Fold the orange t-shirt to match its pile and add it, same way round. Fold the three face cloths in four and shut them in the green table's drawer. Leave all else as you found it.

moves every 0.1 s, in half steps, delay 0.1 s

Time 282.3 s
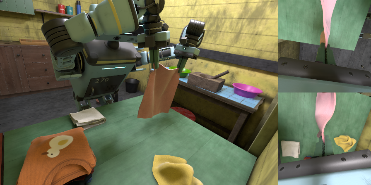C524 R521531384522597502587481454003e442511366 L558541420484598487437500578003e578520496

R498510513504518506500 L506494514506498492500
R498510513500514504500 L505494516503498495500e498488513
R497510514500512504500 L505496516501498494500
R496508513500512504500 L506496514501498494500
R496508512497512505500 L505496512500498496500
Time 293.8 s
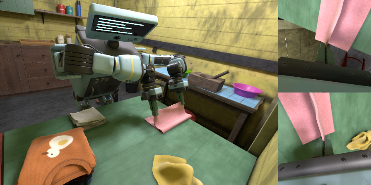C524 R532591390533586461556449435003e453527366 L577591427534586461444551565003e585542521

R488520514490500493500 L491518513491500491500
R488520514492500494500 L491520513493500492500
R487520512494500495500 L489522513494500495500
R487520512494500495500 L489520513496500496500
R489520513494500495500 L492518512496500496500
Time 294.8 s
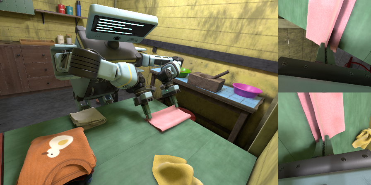C524 R527600396542577451550436442003e457530368 L572600433541577451450564558003e584548528

hold
hold
R501500498500500500504 L496500503
R501500498498500499510 L495500506500500500510
R498496499 L495498506500498500506
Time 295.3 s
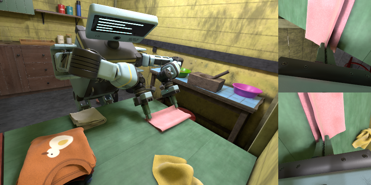C524 R527601396542577451550436442012e457530368 L571601433541577451450564559003e584548528

R497494501500500500500 L496498507500498500505
R492492498 L499494506
R486490497 L504492509
R484490496 L507492513
R484492496500500500503 L507492517
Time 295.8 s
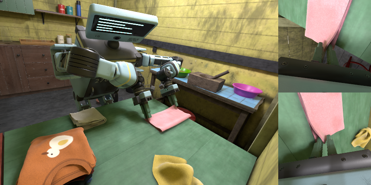C524 R525599395542577451550436442013e455529367 L571599436542577452449564558014e584548531

R484492496 L509494518
R485494495 L511494514500500500503
R487494494 L512494513
R489496495 L510496512
R491496496 L508498511
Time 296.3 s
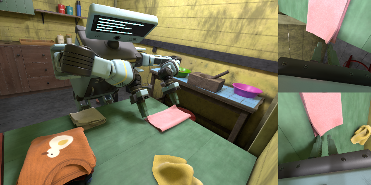C524 R521597394542577451550436442016e452528365 L574598439541577451450564558017e582548536

R493498496 L504498506
hold
L502500501
hold
hold
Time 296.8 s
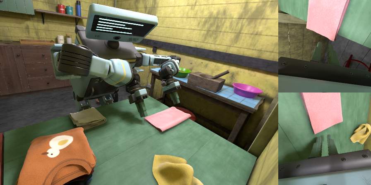C524 R519596394542577451550436442016e451527364 L575597441542577451450564558017e582548538

R497498496502502501500 L502500501501498503500
R493494492504502502503 L502500501502496505500
R487490489505502503500 L504500500502492510500
R485488486505502503505 L508500502502488514500
R482486482508504502500 L510500503500486518500
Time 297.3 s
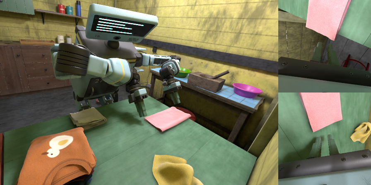C524 R518595392540578453550438440019e448527363 L575597441540579454445561557017e582547538

R479484480510504503500 L510500503500486518503
R477484479509504504500e464486487 L508500502502486519500
R479486480509504504505 L508500502501486521500
R479484480509506504500 L508500502501484521500
R477484479509506504503 L508500502502484519503
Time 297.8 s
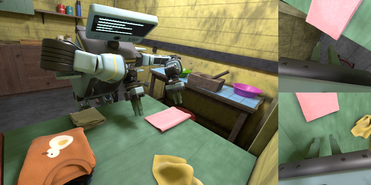C524 R512591387536583458550445433027e439524359 L578597442531586459428549549020e582547538

R478486478509504504500 L509500500502486519500
R478486478509504504503 L509500500501486521500
R477486479509506504500 L507500499503486521500
R479486480509504504503 L507500499504484520500
R477486479509504504500 L507500499502484519500
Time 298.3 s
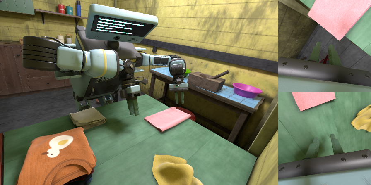C524 R505587381530588464548454426036e427523355 L580597442518592465412531536023e582546537

R477486479509506504500 L505500498502486519504e502492501
R477486479509504504500e466490496 L504500500501486521500
R477486479507504504505e466490496 L505498498501484521500
R476486481507506504500 L505500498502484519500
R476488481507506504500 L504500497502486519500
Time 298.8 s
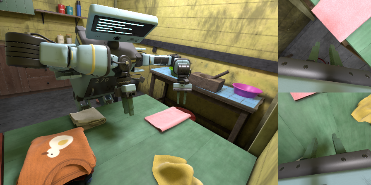C524 R499583375526592470547461421041e419522354 L582597442507594468404515524027e582545537

R477488479507506504500 L504500497501486521500
R477488479505506503505 L504500497502484519504
R476488481505508503500 L504500497502484519500
R476490481505508503500 L503500495501486521500
R477488479505506503500 L503502495501486521500
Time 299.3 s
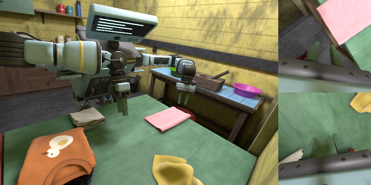C524 R492579370521594474542468415046e409523352 L583597441493595469400495509031e583546535

R475488478505506503505 L503502495502484519504
R474488480505508503500 L502500496502484519500
R476488481505508503500 L500500496501486521500
R477488479505508503500 L501502494501486521500
R474490480507506504504e474496503 L503504495502484519503
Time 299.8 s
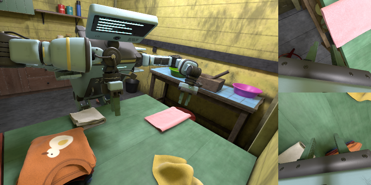C524 R485576364517596478537473411051e402524352 L583598440479593468403476494035e583547533

R474490480507506504500 L503504495502484519500
R476490481505506503503 L501502494502486519500
R476490481505508503500 L499504493501486521500
R475488478505508503500 L500504491501484521504
R474488480505506503500 L502502492502484519500
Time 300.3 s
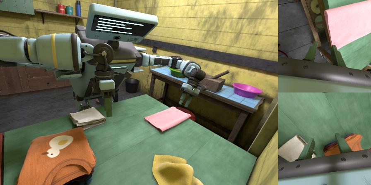C524 R479574359514598483532479408058e396524353 L584599438468589466410461481038e583548531

R474490480505506503504 L499502493502486519500
R474490480505508503500 L499504493501486521500
R474490480505508503503 L500504491501484521504
R474490480504508504500 L500506491502484519500
R474490480505506503500 L497506492502486519500
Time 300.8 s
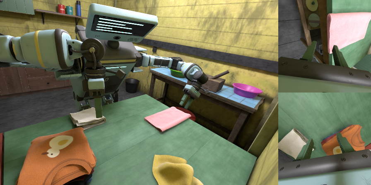C524 R472571354510599487526485405065e390525353 L584600436457582462423445468046e584550530

R474490480505506503500 L498504490501486521500
R474492480505508503504e481496506 L498504490501484521503
R475494483505506503500 L498504490501486516500
R479492485505506503500 L497504492501488516500
R484494487 L496502494501492512500
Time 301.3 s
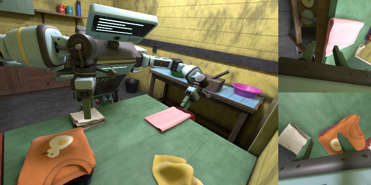C524 R465568349507599492520490403069e384525354 L583601433449574456439433457049e584552529

R490498493502502501500 L499502497501494507500
R495498497 L499500497500496504500
hold
hold
hold
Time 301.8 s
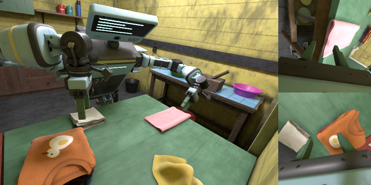C524 R462567347506600493518492402069e383526355 L583601432447571454446429454049e584553528

L498504499
L496506498
L494510495
L493512492e502496492
L491512491
L491512491
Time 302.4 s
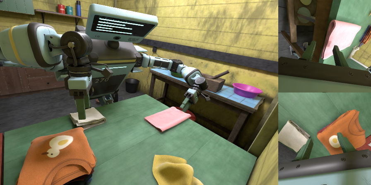C524 R462567347506600493518492402069e383526355 L582603431447571454446429454049e584553528

L491514491
L493512492
L494510495
L496506496
hold
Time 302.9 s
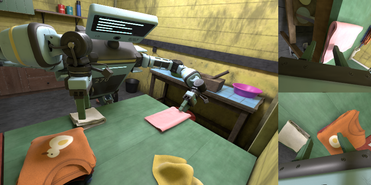C524 R462567347506600493518492402069e383526355 L579607429447571454446429454049e584554526

hold
hold
L498498499
L496496498502500501495
L497494496
L497494496500500500493
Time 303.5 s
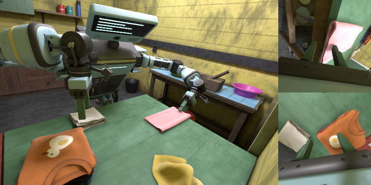C524 R462567347506600493518492402069e383526355 L579606428446571454446430454044e584554526

L496494498
L496494498500500500494
L497494496
L496494496500500500493
L495494497
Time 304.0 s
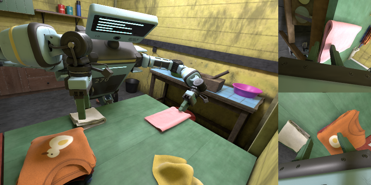C524 R462567347506600493518492402069e383526355 L578605428446571454446430454025e584554525

L496494498500500500490
L497494496499500502494
L497494496499500502496
L497494496500500500493
L496494498
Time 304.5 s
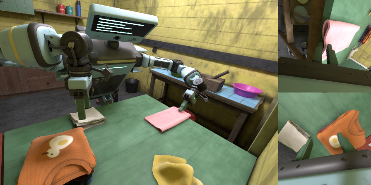C524 R462567347506600493518492402069e383526355 L577603427446571454446429454011e584553525

L496496498
hold
hold
L500500500500500500494
L500500500500500500494
L500500500500500500494
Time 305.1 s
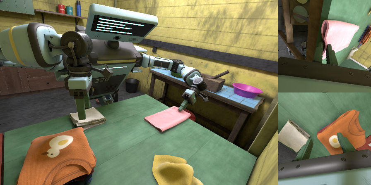C524 R462567347506600493518492402069e383526355 L577602426446571454446429454005e584553525

L500500500500500500503
L500500500500500500495
hold
hold
hold
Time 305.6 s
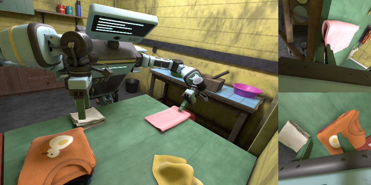C524 R462567347506600493518492402069e383526355 L577602426446571454446429454004e584553525

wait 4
L500500500496500503500
L502500501496500504500
L504500502494500508500
L504500502489500513500
L503502504488500514500
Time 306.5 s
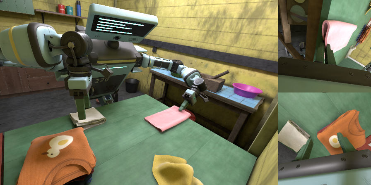C524 R462567347506600493518492402069e383526355 L577602427443567452449425457004e584554525

L503500504486500515500
L504500502486500515500
L504500502487498516500
L504500502487500516500
L504500502486500515510
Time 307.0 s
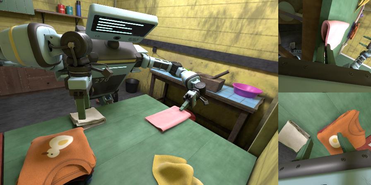C524 R462567347506600493518492402069e383526355 L578602427435552444461414466004e583559527

L503506504486500515500
L504512504487500516510
L502512501489500513500e495530497
L500510500491500509500e494528499
L498506499e496518500
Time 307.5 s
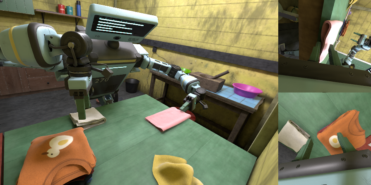C524 R462567347506600493518492402069e383526355 L579605428429535439473406477024e582567527

L496502496499500502500e498508499
Le498504499
hold
hold
hold
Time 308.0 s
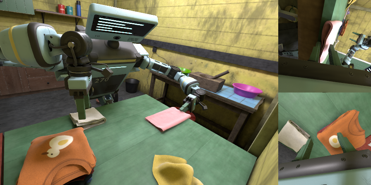C524 R462567347506600493518492402069e383526355 L578605427429534439474406478024e582568527

L500498500500500500495
L498496499500500500490
Le496512503
L500498500500500500495
L500498500
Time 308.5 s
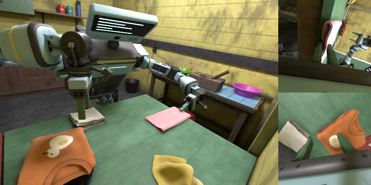C524 R462567347506600493518492402069e383526355 L578605427429534439474406478009e581569527

L500496500500500500497
L498496499
hold
L500498500
hold
L500500500500500500490
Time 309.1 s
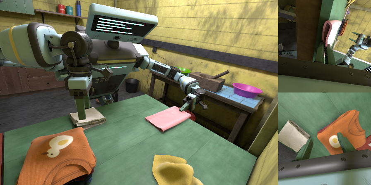C524 R462567347506600493518492402069e383526355 L577604427429534439474406478005e581569527

hold
hold
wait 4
L500494500502500496500
L498486499505500494500
R498500499 L498478499507498490500
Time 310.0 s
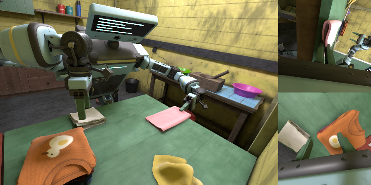C524 R462567347506600493518492402069e383526355 L578603427430536439473407476005e581569528

L496474498511498487500
R500500500 L496470496515500483500
L494468495516500481500
L492468494516500481500
L490468493516500481500
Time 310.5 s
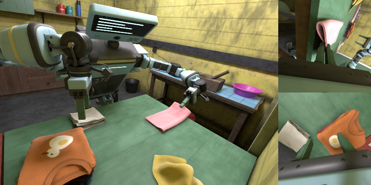C524 R462567347506600493518492402069e383526355 L576595426436553444460415465005e583562528

L487468489516500481500
L484470487517500479500
L482474487519500480500
L483474485518500482500
L481476484516500481500
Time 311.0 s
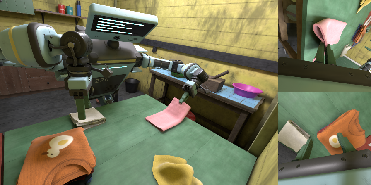C524 R462567347506600493518492402069e383526355 L572587423447571454446430453005e584555524

L479478483516500481500
L476478481516500481500
L477478479516500481500
L475482478517500479500
L473486478517500479500
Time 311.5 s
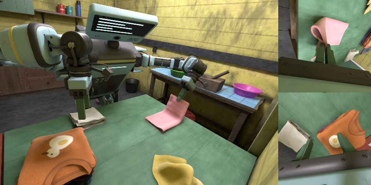C524 R462567347506600493518492402069e383526355 L566581417461585465436448444005e585548514

L474490476516500481500
L474494476518500482500
L473496478518500482500
L471496477516500481500
L471498474516500481500
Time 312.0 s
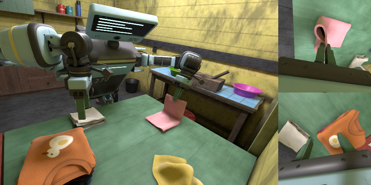C524 R462567347506600493518492402069e383526355 L558578410479596481428472437005e583540495

Re500502500 L471498474516500481500e479470440
L471500474516500481500e476468441
L474500476516500481500
L473502478516500481500
L473506478516500481500
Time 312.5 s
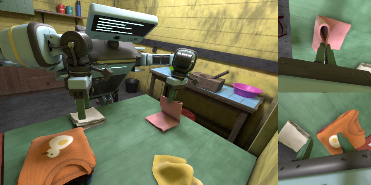C524 R462567347506600493518492402069e383526355 L551578404494600495425492434005e577533481

L473510478516500481500
L473514478516500481500
L475518478516500481500
L477518479516500481500
L479518480516500481500
